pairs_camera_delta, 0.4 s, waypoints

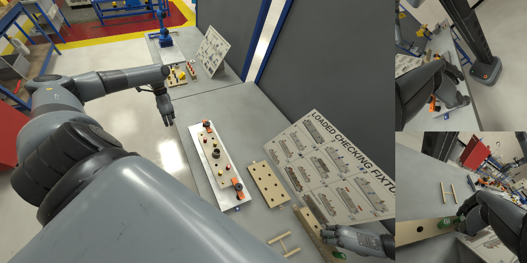R 485 398 513, 0 56 83, -94 -28 19, 15, tips 17 30 124, 25 62 125, 6 62 125, -13 40 67. L -163 -62 741, 0 55 84, -44 -75 49, 42, tips 17 -17 124, 26 -76 125, 6 -76 124, -13 -40 66. Base. Camera 729, 0 -55 -83

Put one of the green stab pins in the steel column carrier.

R: position x=+0 y=-1 z=+0 rotation rx=-0.1 ry=-0.4 rz=+0.1 grip=-15 thumb thumb_x=+1 thumb_y=+11 thumb_z=-3 index index_x=+0 index_y=-7 index_z=-2 middle middle_x=+0 middle_y=-6 middle_z=-2 ring ring_x=+0 ring_y=+0 ring_z=-2 | L: position x=+0 y=+0 z=+0 rotation rx=-0.2 ry=+0.0 rz=+0.2 grip=+1 thumb thumb_x=+0 thumb_y=+1 thumb_z=-1 index index_x=+0 index_y=+0 index_z=+0 middle middle_x=+0 middle_y=+0 middle_z=+0 ring ring_x=+0 ring_y=+0 ring_z=+0 | base forward=+0 left=+0 turn_left=+0.1
